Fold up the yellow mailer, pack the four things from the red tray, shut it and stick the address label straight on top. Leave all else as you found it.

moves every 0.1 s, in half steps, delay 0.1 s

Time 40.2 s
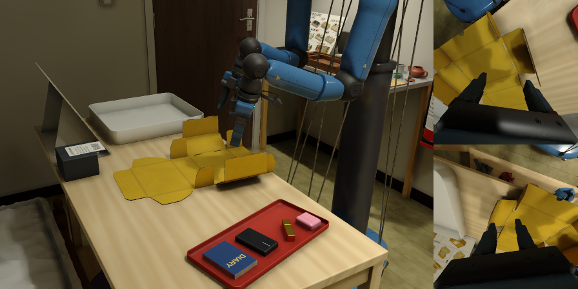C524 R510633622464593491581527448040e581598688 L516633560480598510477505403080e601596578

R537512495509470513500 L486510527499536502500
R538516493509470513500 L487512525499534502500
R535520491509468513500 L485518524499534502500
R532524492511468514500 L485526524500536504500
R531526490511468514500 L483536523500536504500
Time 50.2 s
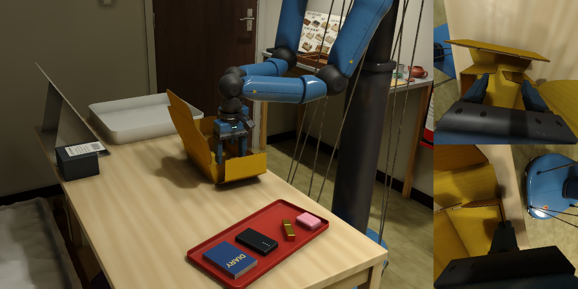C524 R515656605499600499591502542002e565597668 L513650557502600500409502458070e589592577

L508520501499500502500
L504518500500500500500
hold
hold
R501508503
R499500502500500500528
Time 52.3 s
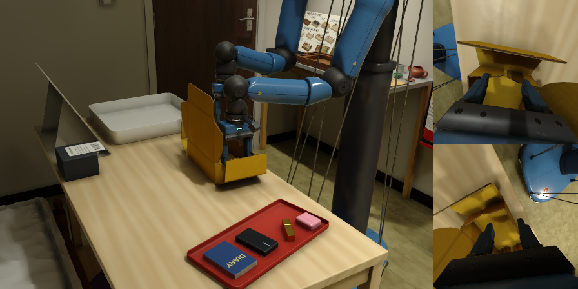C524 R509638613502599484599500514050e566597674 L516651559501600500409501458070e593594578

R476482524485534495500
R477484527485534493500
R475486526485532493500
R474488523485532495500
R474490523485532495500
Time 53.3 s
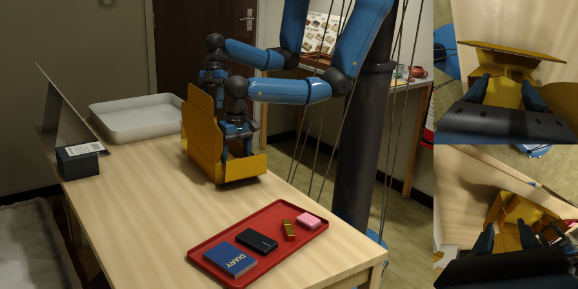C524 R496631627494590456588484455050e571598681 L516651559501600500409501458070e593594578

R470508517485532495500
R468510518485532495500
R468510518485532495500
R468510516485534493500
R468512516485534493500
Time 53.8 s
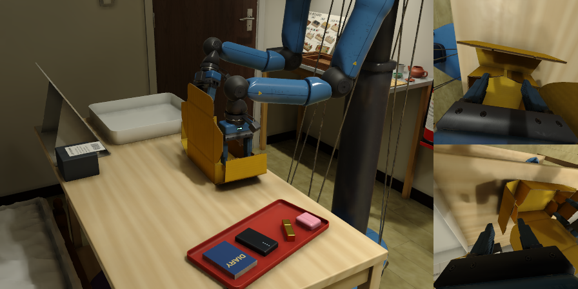C524 R488633633483583447570472434050e574599682 L516651559501600500409501458070e593594578

R468512516485532495500
R469514519485532495500
R470518517483532494500
R471530515482528492500
R480560511480518491500
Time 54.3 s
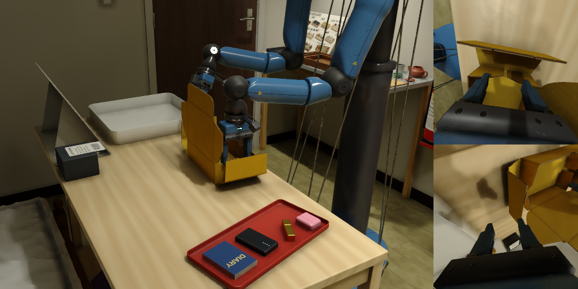C524 R479637638471576442545457421050e575599683 L516651559501600500409501458070e593594578

R494582499476508489500
R511560472473502488500
R524526447471500487500
R530512434469500486500
R530510434471500487500
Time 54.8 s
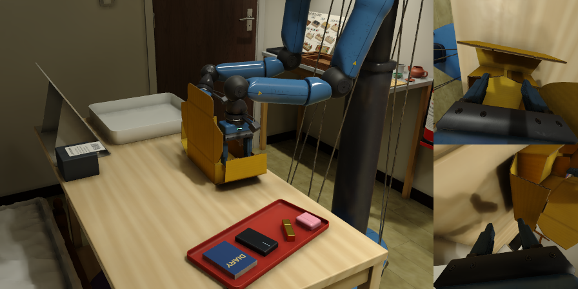C524 R479651633473564428532435431050e573599683 L516651559501600500409501458070e593594578

R528508438478500490500
R526504442486502496500
R525492450502504505500
R522480457516508514500
R516482464524508520500
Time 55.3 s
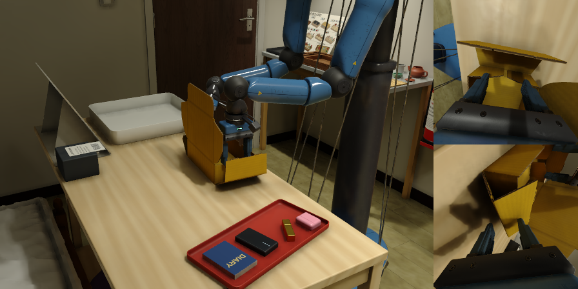C524 R487652617475553419527424441050e576599683 L516651559501600500409501458070e593594578

R512488468525508522500
R512494468527506523500
R513498471528506521500
R510502474529504519500
R507506479529502518500
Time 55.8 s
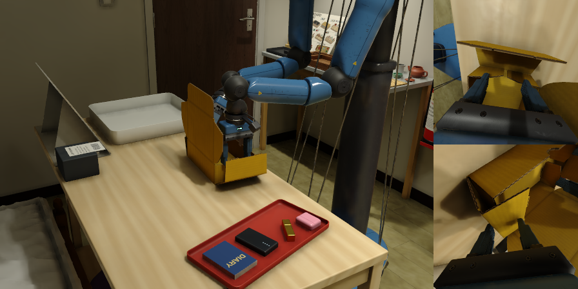C524 R491649609457564436535447423051e583598687 L516651559501600500409501458070e593594578

R504508486530500516500
R502510490533500515500
R501512494533500515500
R501514494533500515500
R502516495533500515500
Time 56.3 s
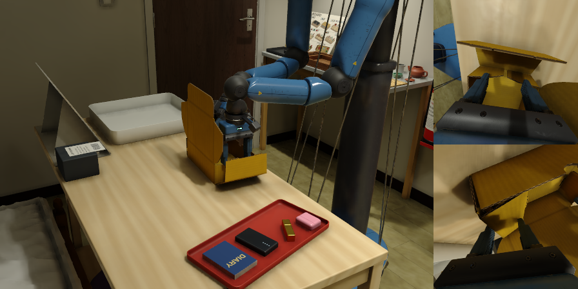C524 R493651605446572457541477411050e580598686 L516651559501600500409501458070e593594578

R500514496529500513460
R496512505519500506460
R492510514506500501460
R489508519
R489508519500500500490
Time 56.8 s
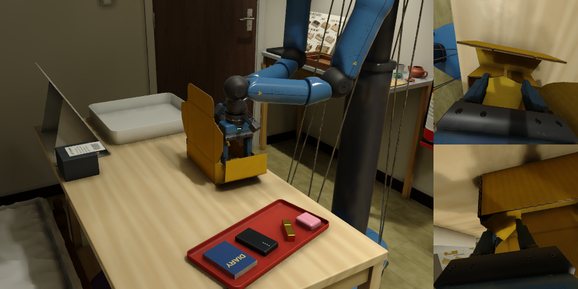C524 R492654606439574472542500409036e578599684 L516651559501600500409501458070e593594578

R494508508500500500490
R496506505502500501473
R497516503
R497530503
R498540504
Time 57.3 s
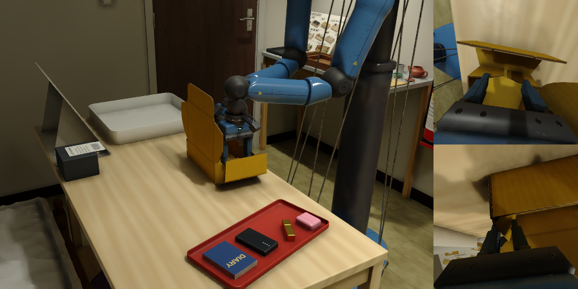C524 R491655608439574471542499409026e578599685 L516651559501600500409501458070e593594578

R498542504
R498540505
R498540504
R498542504
hold
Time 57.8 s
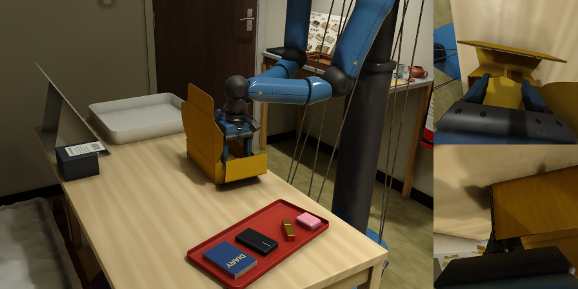C524 R491660608438573470542499409013e577598684 L516651559500600500409500458070e592593578

L500518500
hold
hold
hold
hold
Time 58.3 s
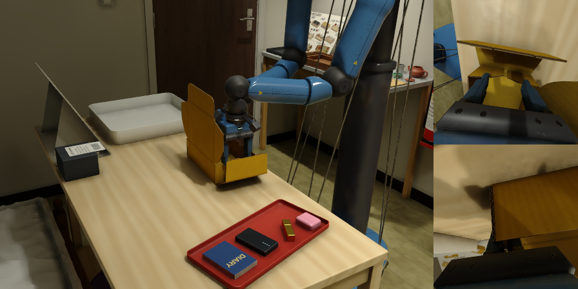C524 R491660608438573471543500410012e577599684 L516651559501600500409501458069e592594578

R499544502502502496508
R499546502
hold
hold
hold
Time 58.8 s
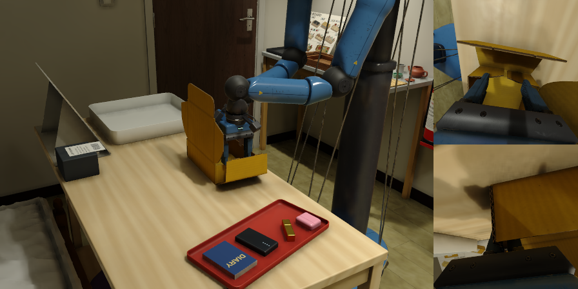C524 R491660608438573471543500410012e577599684 L516651559501600500409500458069e592594578

R495500496501500498508 L491504496
hold
R492496494
hold
hold
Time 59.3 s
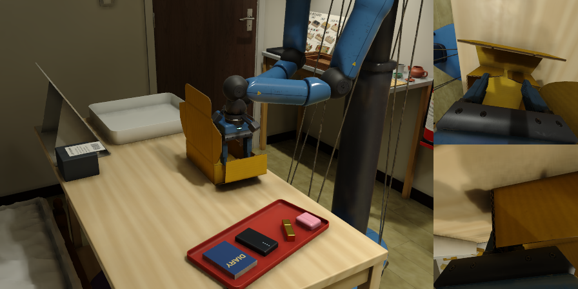C524 R490662608440575471543500410014e577599683 L516651558502600500409502458070e592594578

R500504500
R500514500498502504500
R501520503
R502526505
R502526505
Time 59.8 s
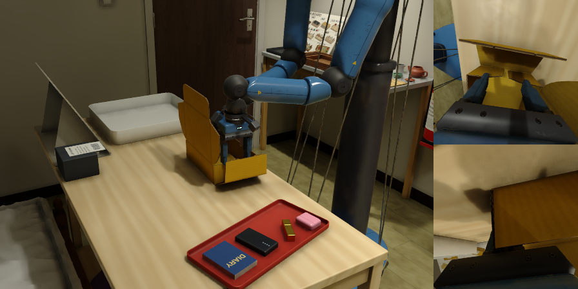C524 R490662608439574471542500409014e577599683 L516651559501600500409501458070e592593578

R502524505499502502500
hold
hold
hold
L499464497500498500515
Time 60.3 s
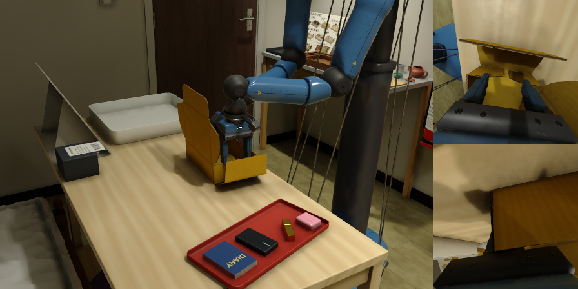C524 R491662608439574471542499409014e577599683 L516651559501600500409501458070e592593578

L500426496502494501480
L502432490506484505500
L507460485512474508500
L510478483514468508500
L511486481514466508500
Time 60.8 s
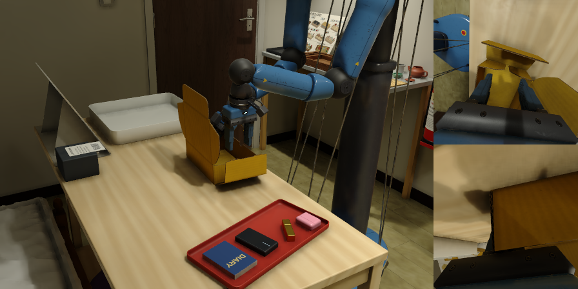C524 R491662608439574471542499409014e577599683 L518637557497600506416501445051e594594577

L511488481514466508500
R500520504 L510488483514468508500
L510490483514468508500
L508492482514468508500
L509494480514468508500
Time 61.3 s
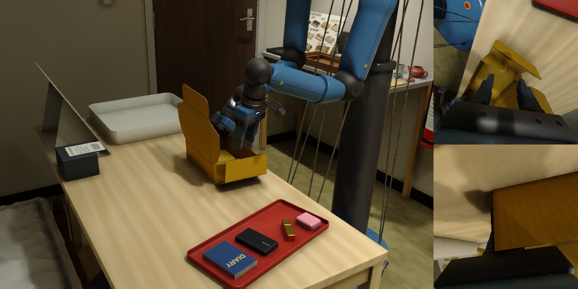C524 R491662608439574472542499409014e577599683 L522634552485597517437503422050e600595575

L509496480514468508500
R500518504 L508498477514468508500
L506500476514468508500
L506502476514468508500
L504504476514468508500
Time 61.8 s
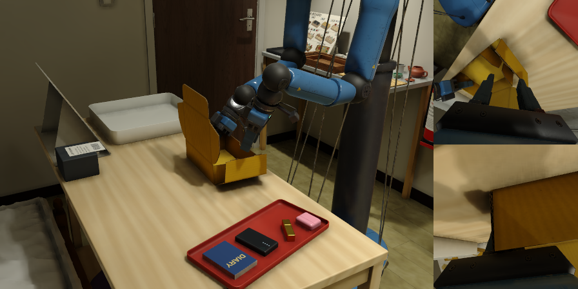C524 R491662608439574472542499409014e577599683 L524632546471593522463511408050e606597575

L504506476514468508500
L503508473514468508500
L503510473514468508500
R500516504 L503510473514468508500
L502510472514468508500
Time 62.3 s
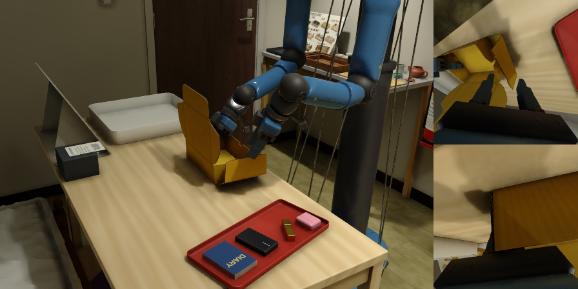C524 R491662608439574472542499409014e577599683 L526634539456587523491522403050e611598576

L502510472514466508500
L503510473514466508500
L503510473512468508500
L503510473512468508500
L503512473514468508500
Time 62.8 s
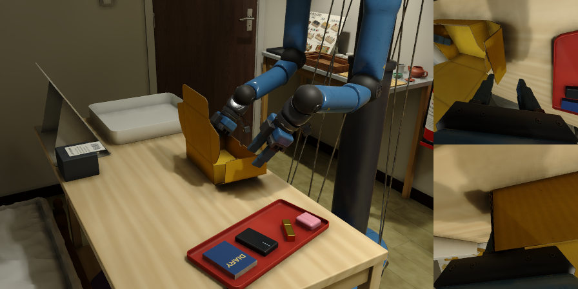C524 R491662608439574472542499409014e577599683 L527636532443580518519534408050e615598578

R500514504 L503518475516468509500
L502530477518472508500
L501560483522482510500
L498582495524492511500
L488560526527498512500
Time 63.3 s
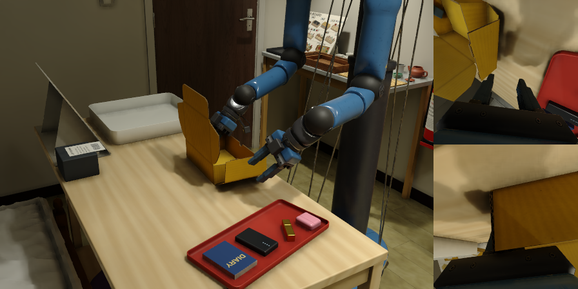C524 R491662608439574472542499409014e577599683 L528647526432571517535553423050e617598579

L474526552529500513500
L469512563529500513500
L470510566529500513500
L472508562523500513500
L474504558514498508500
